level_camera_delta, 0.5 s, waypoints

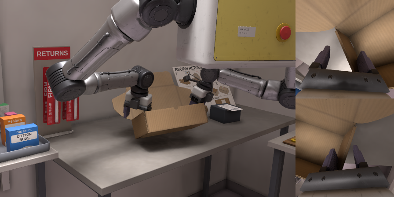R 219 357 1365, -25 95 20, 60 -1 80, 44. L -32 372 1260, -9 97 22, 93 16 -33, 75. Base. Camera 496, 1 23 97, 100 -4 0

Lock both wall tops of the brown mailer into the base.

R500540510515501513499 L495530515515503513501 B500500500
